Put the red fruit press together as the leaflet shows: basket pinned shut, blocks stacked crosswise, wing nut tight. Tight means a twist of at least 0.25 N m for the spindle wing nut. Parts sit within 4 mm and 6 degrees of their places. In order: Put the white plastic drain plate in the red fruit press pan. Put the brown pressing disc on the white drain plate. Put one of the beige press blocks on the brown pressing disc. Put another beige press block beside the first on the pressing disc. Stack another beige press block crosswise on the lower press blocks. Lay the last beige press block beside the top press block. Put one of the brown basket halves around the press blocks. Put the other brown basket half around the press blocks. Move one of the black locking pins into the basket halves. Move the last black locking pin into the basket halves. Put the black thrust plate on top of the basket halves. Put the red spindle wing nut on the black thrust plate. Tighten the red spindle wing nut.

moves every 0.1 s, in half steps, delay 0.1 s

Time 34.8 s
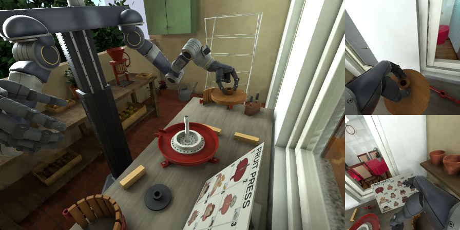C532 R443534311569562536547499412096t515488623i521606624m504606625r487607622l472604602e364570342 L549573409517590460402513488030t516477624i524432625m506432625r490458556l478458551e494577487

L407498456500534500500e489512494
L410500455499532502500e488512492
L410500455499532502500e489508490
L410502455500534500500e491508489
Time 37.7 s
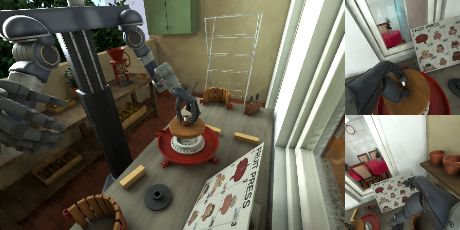C532 R443534311569562536547499412096t515488623i521606624m504606625r487607622l472604602e364570342 L506596387494590458410513541030t516477624i524432625m506431625r490457556l478458551e473589489

L499550502e466508512
L499536504
L499524504
L499516504
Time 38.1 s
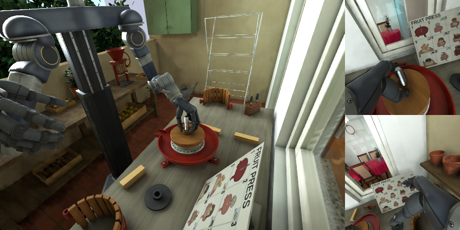C532 R443534311569562536547499412096t515488623i521606624m504606625r487607622l472604602e364570342 L506606387494590458410514541030t515477624i524432625m506431625r490457556l478458551e465591491

L499510504
L499504504
hold
hold
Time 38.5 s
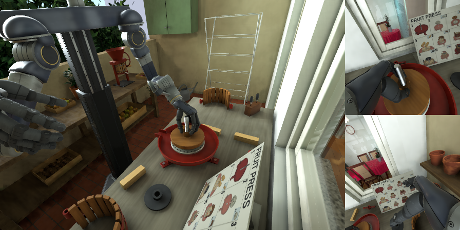C532 R443534311569562536547499412096t515488623i521606624m504606625r487607622l472604602e364570342 L506608387494590458410514541030t516477624i524432625m506431625r490457556l478458551e464591492

L499500502t500485497i499507498m500507498
Lt500495499i500503499m500502499
Lt500501500i500499500m500499500
Lt500502500i500498500m500498500
Lt500503500i500497500m500497500
Lt500504500i500496500m500496500
Lt500509500i500490500m500491500r500502503l501501504
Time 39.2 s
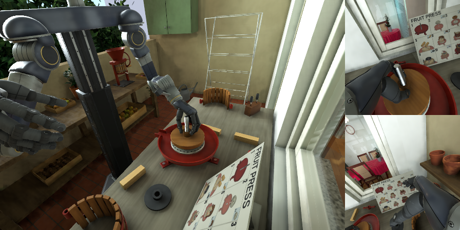C532 R443534311569562536547499412096t515488623i521606624m504606625r487607622l472604602e364570342 L506608387494590458410513541035t515480624i524430625m506429625r490457556l478458551e464591492

Lt500506500r500503504l500501503
Lr500500505l501502505
Lr500500503l500501503
Lr500500502
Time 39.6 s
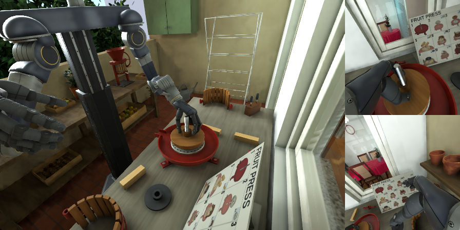C532 R443534311569562536547499412096t515488623i521606624m504606625r487607622l472604602e364570342 L506608387494590458410513541051t515487624i524420625m506420625r490459560l478460554e464591492

Lr500500502l500500502
L499498502r500500502
Lr500500502l501500502
L499498504r500500502l501500502
L499496504
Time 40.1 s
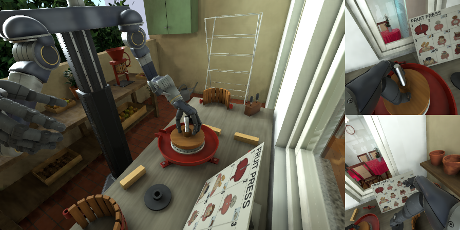C532 R443534311569562536547499412096t515488623i521606624m504606625r487607622l472604602e364570342 L506608387494590458410513541052t515487624i524420625m506420625r490459564l478461558e464591492

L499494502r500500501
L499480502r500501501
L498462506
L502444520500498500500
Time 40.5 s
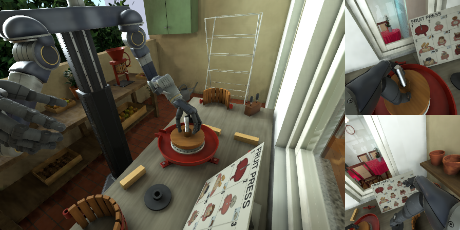C532 R443534311569562536547499412096t515488623i521606624m504606625r487607622l472604602e364570342 L506605387494590458410513541052t515487624i524420625m506420625r490459566l479461559e465591491

L504430531500496500500t500498500i500501500m500501500
L506420527499488502500t500499500e545490486
L509420518501478503500e569484470
L523442512501470503500e566480465
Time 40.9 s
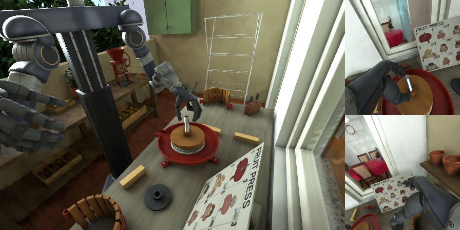C532 R443534311569562536547499412096t515488623i521606624m504606625r487607622l472604602e364570342 L507592392496590457408513537051t515486624i524421625m506421625r490460566l479461559e470590489

L542468512499466502500t500499500e550482470
L554486514499464504500
L558496515499464504500
L558498515499464502500i500501500m500501500
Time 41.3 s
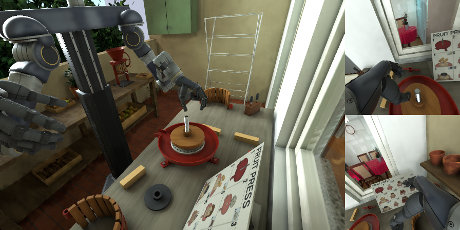C532 R443534311569562536547499412096t515488623i521606624m504606625r487607622l472604602e364570342 L515583394504590458401511513050t515486624i524421625m506421625r490460566l479461559e481587483

L560500516499462502500
L561500514499462504500
L561500514499464504500e535478478
L559502513499464502500t499499500
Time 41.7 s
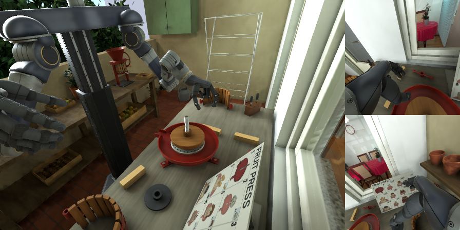C532 R443534311569562536547499412096t515488623i521606624m504606625r487607622l472604602e364570342 L529583397513590459401508485049t516485624i524422625m506422625r490460566l479461559e487584478

L558506515501464503500
L558510515501464503500t500495500i500503500m500503500r500500499
L558516515499464504500t500499500i500501500m500501500r500500501
L557524513497464503500r500500501
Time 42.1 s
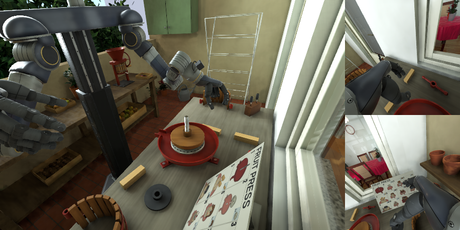C532 R443534311569562536547499412096t515488623i521606624m504606625r487607622l472604602e364570342 L542585399521591465409506459046t515484624i524422625m506422625r490460566l479461559e493580473

L557534513499466502500t500501500
L555546512499466502500
L554560514499466502500t500499500i500501500m500501500e509488480
L551574513497466501500e507492479
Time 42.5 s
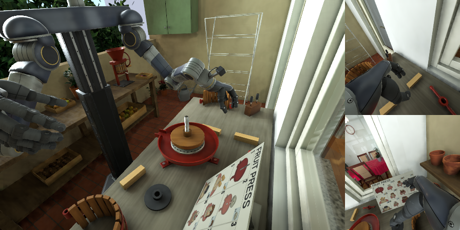C532 R443534311569562536547499412096t515488623i521606624m504606625r487607622l472604602e364570342 L555592402528591470423503437046t515483624i524423625m506423625r490460566l479461559e495578468

L545584511497470501500e501494477
L537586510497474501500e500496475
L531576508497478501500
L523558508498484499500
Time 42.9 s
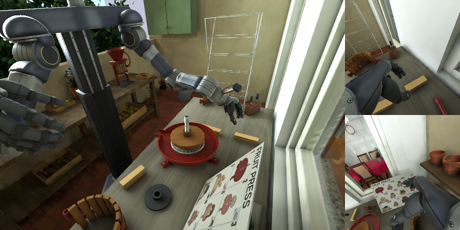C532 R443534311569562536547499412096t515488623i521606624m504606625r487607622l472604602e364571342 L567612404533591477441501419044t515483624i524424625m506424625r490460566l479461559e496576462

L515538505500488500500
L509522505
L505512504498496499500
L501506503498498499500
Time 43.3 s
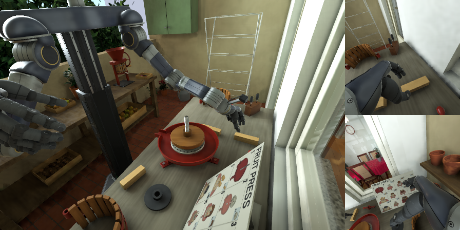C532 R443534311569562536547499412096t515488623i521606624m504606625r487607622l472604602e364570342 L570620405534592479447501415044t515483624i524424625m506424625r490460566l479461559e496575459

hold
hold
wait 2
L499512502
L501528503
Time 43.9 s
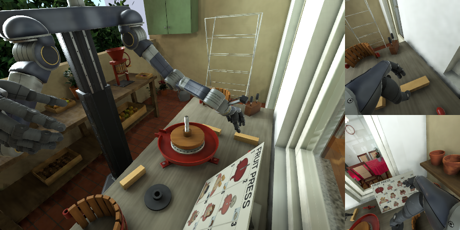C532 R443534311569562536547499412096t515488623i521606624m504606625r487607622l472604602e364570342 L570621405535591479448500415044t515483624i524424625m506424625r490460566l479461559e496575459

L499540502
L499544502
L499540502500502500500
L499530504
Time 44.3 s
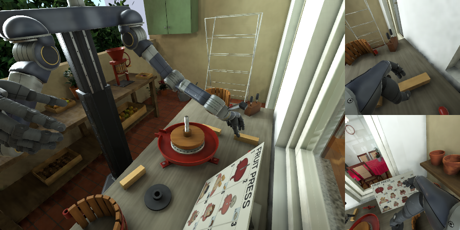C532 R443534311569562536547499412096t515488623i521606624m504606625r487607622l472604602e364570342 L571630405535591479448500415044t515483624i524424625m506424625r490460566l479461559e494576457

L497520503
L497512501
hold
hold
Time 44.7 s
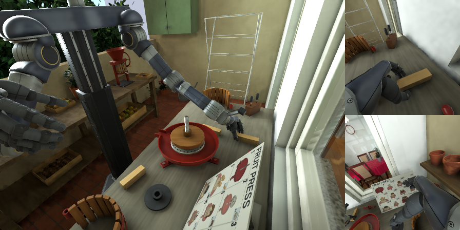C532 R443534311569562536547499412096t515488623i521606624m504606625r487607622l472604602e364570342 L570634405535591479447500415044t515483624i524424625m506424625r490460566l479461559e494576457

Lt500496500i500504500m500504500
Li500505500m500505500
Lt500496500i500505500m500505500
Lt500496500i500505500m500505500
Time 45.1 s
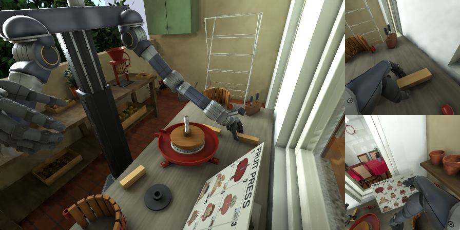C532 R443534311569562536547499412096t515488623i521606624m504606625r487607622l472604602e364570342 L570634405535591479447500415036t515479624i524428625m506428625r490460566l479461559e494576457

Lt500496500i500505500m500505500
Lt500496500i500505500m500505500
Lt500496500i500505500m500505500
Lt500496500i500505500m500505500
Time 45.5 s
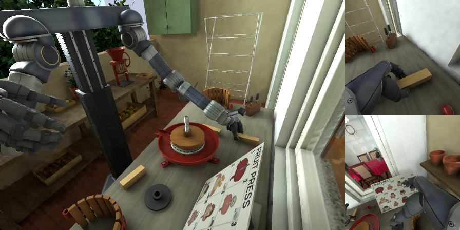C532 R443534311569562536547499412096t515488623i521606624m504606625r487607622l472604602e364570342 L570634405535591479447500415027t515475624i524433626m506434625r490460566l479461559e494576457

Lt500499500i500501500m500501500
Lt500492498i499504499m500503498r500500498l500500499
L499500502t501485496i499507498m500506497r500500497l500500497
Lt501481494i499509497m499508496r500500497
Lr500500497l501499497
Lt502481495i498510497m499510497r500500497
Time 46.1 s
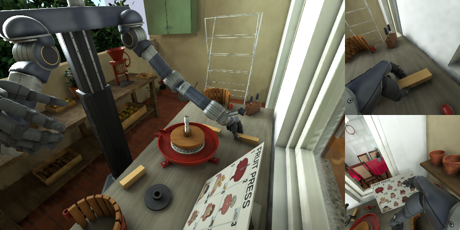C532 R443534311569562536547499412096t515488623i521606624m504606625r487607622l472604602e364570342 L570634405535591479447500415023t515473624i524435626m506435625r490460564l478461557e494576457

Lr500500497l501499498
Lr500500497l500500498
hold
L499496502r500499497l500500498
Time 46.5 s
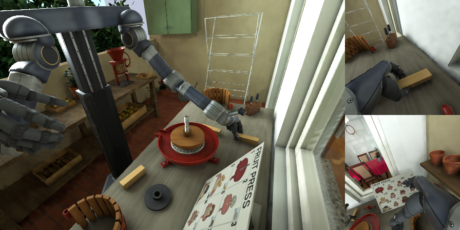C532 R443534311569562536547499412096t515488623i521606624m504606625r487607622l472604602e364570342 L571634405535591479447500415023t515473624i523435625m506436625r490460560l479459554e494576457

L499482502
L496464501500502500500
L485448499500512500500r500499498l500499499e502504524
L473440497500522500500e497512539
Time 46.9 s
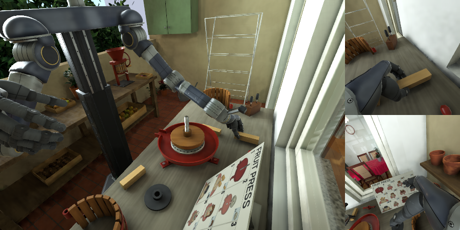C532 R443534311569562536547499412096t515488623i521606624m504606625r487607622l472604602e364570342 L570630405534591479447500415023t515473624i523435625m506436625r490459558l479459552e494576458

L464438494500528500500
L461440491500534500500t501481494r499498499
L459444490500536500500
L461448491500534500500
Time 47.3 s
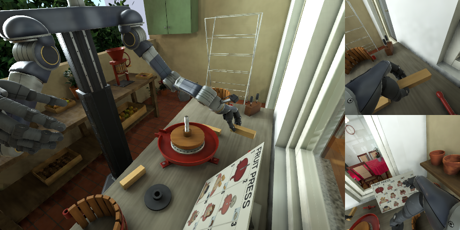C532 R443534311569562536547499412096t515488623i521606624m504606625r487607622l472604602e364570342 L563617403529591472430500428023t515473624i523435625m506436625r490458556l478458551e492580467

L461454491500534500500
L459462490500534500500
L460470489500536500500e489508528
L461474489498536499500
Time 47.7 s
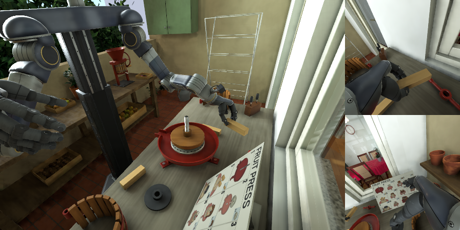C532 R443534311569562536547499412096t515488623i521606624m504606625r487607622l472604602e364570342 L554608400521592466414501448023t515473624i523435625m506436625r490457556l478458551e488583473

L461480491498534499500
L459484490500534500500
L460488489500536500500
L461488489500536500500
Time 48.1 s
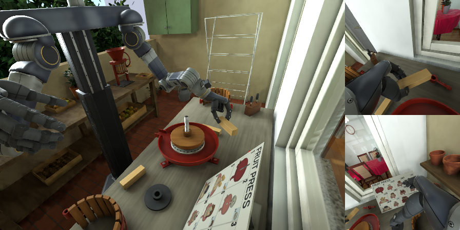C532 R443534311569562536547499412096t515488623i521606624m504606625r487607622l472604602e364570342 L544603397510592461403501476023t515473624i523435625m506436625r490457556l478458551e483586479

L461490491499536502500
L461490491499534502500e492502518
L460490489500534500500e496500518
L460490489500536500500
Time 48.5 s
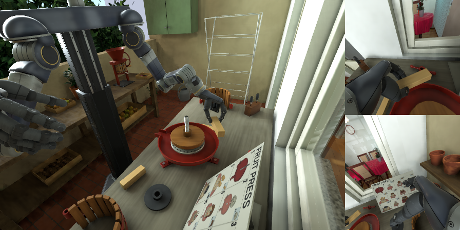C532 R443534311569562536547499412096t515488623i521606624m504606625r487607622l472604602e364570342 L535601394499592460400500503023t515473624i523435625m506436625r490457556l478458551e481587483

L460490489500536500500
L461488489498536499500
L461488489497534501500
L461490491499534502500
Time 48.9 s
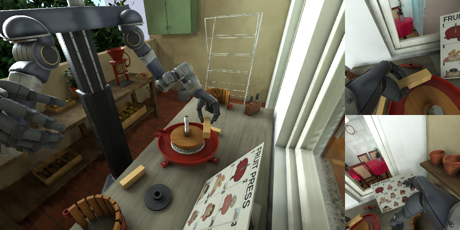C532 R443534311569562536547499412096t515488623i521606624m504606625r487607622l472604602e364570342 L527599392490592461404501526023t515473624i523435625m506436625r490457556l478458551e480587485

L467492491500530500500t500482495i499510497m500509496l500500499
L475492494500522500500e515492507
L482494496500514500500
L490496499500508500500
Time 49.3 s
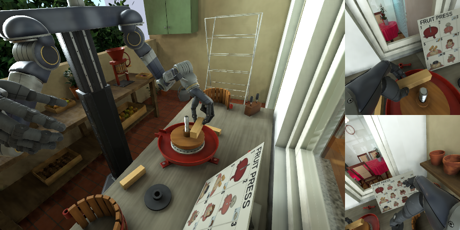C532 R443534311569562536547499412096t515488623i521606624m504606625r487607622l472604602e364570342 L520597390481592464412500547023t514473624i523435625m506436625r489457556l478458551e481586487

hold
hold
hold
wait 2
L497512503496500501500
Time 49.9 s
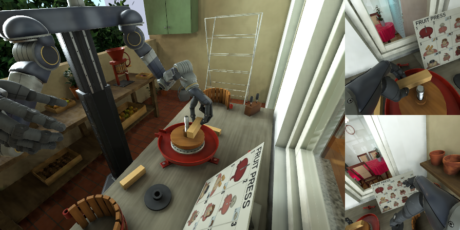C532 R443534311569562536547499412096t515488623i521606624m504606625r487607622l472604602e364570342 L519597389480592465413500550023t514473624i523436625m506436625r489457556l478458550e482586487

L496526505494502500500
L496532507
L496532507496500499500t502481495
L496528505496500499500
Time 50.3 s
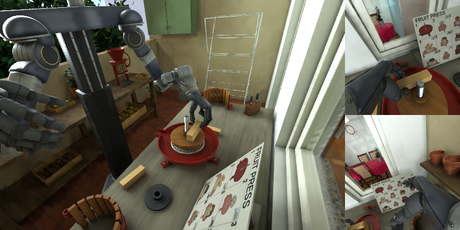C532 R443534311569562536547499412096t515488623i521606624m504606625r487607622l472604602e364570342 L518604390480590462414502550023t514473624i523436625m506436625r489457556l478458550e473589488

L497522503
L499514502
L499508502
L499504502
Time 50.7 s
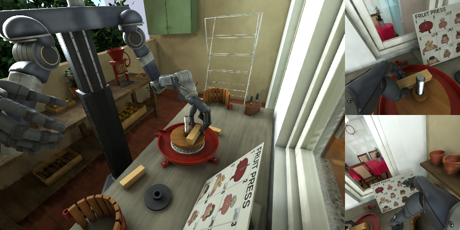C532 R443534311569562536547499412096t515488623i521606624m504606625r487607622l472604602e364570342 L518607390480590461414503550023t514473624i523436625m506436625r489457556l478458550e470591488

hold
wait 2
Ri501500500r500492501l500499501
Ri502500500m501500500r500462496l502480507
Rm502500500r502438471l505448498
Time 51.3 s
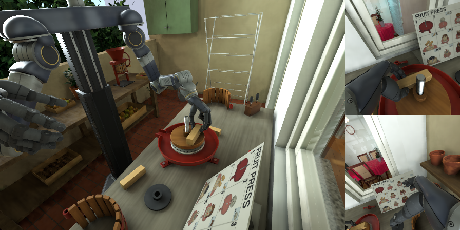C532 R443534311569562536547499412096t515488623i521606624m504606625r487605622l472604602e364570342 L518607390480590461414503550023t515473624i524436625m506436625r489457556l478458550e470591488

Rm502500500r502448450l507438471
Ri501500500r503475452l505460452
hold
Rl500501483
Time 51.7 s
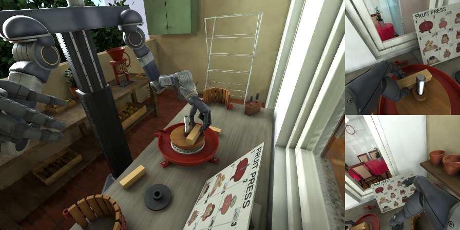C532 R443534311569562536547499412096t515488623i523606624m506606625r490540575l479538577e364570342 L518607390480590461414503550023t515473624i524436625m506436625r489457556l478458550e470591488

Rl501500498
R498506499499502502500t500503501i500497501m500499500r500501499l500501498 Lt501490498i499505499m500505499
R495522496501506504500t500507502i500495502m500496501r500500498l501500497 Lt499500500i500501500m500501500
R491540490502512507500t500501500i500497501m500499500r500500499l500501498 L499500502t500502500i500499500m500499500
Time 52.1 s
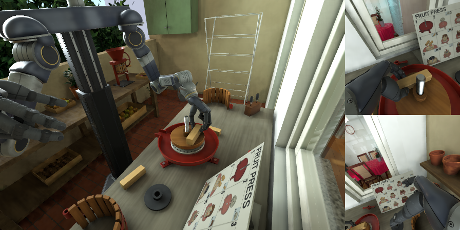C532 R442536311569563535546499411096t515489623i524604625m506606625r490540566l479539561e364571343 L518607390480590461414503550024t515474624i523435626m506435626r489457556l478458550e470591488

R486558485503518509500t500511503i500493502m500493501r500500498l500500499 Lt500503500i500497500m500497500
R485570482504520512500t500503500i500500499m500498500r500500501l500500501 Lt500503500i500496500m500496500
R483576482504522514500i500500499m500496500 L497498503t500504500i500495500m500494500r500501502l500501501
R484576480503522516500t500500499i500502498m500497499 Lt500502500r501504504l501502505
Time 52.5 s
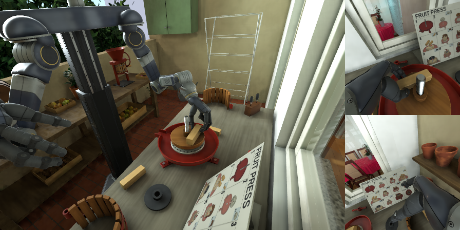C532 R440547307569567529536504407088t515496625i524597627m506601626r490540565l479539559e363577349 L518607390480590462414503550030t515477624i524432626m506433626r489457556l478458550e470591488

R484578480505524516500i500503498e496524537 L499496502r500501505l501501504
R482578479505524516500i500497498m500496500e496524537 L499486502r500501503l501502504e518492504
R482578479504522514500t500501499m500495500e502524537 L499472502t501499500r500499504l501501504
R484578480504522514500t500503500i501509498m500495500e505524535 L506454506l501501504
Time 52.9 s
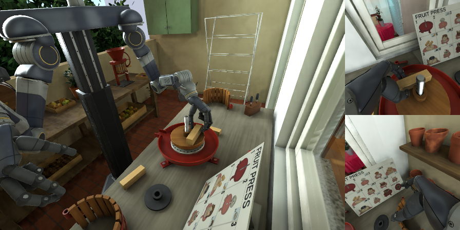C532 R436565302565573520518511402084t515497625i523595627m506597625r490540566l479539560e363583357 L518606390480590462414503550036t514479624i524429626m506428626r490459560l478460555e471590488

R484578478503524516500t500504500m500495500e508520534 L518440516500502500500r500499503l500499503
R484578478503524516500t500504500i500508499m500495500e509516530 L521440524503508497500r500500502l500500501
R486578480504522514500t500504500m500495500 L520454528507520492500l500500501
R484578480504524514500t500509500m500495500 L514468528508528488500i500499500r500501501
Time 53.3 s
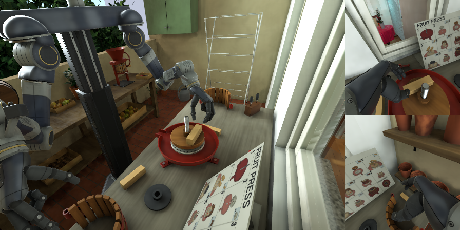C532 R433582296559580512500515401081t515501625i524603625m506591625r490540566l479539560e364587365 L521595393480591463415503553035t515478624i524429626m506428626r490458564l479461559e480586490

R484578480503524516500t500504500m500495500 L508476526509532486500r500501501
R484578478503522516500t500509500m500495500 L506480525509532486500
R484578478504522514500t500503500m500495500 L506482525507532485500
R484576480504522514500t500503500m500495500 L504484525507532485500t500501500m500499500
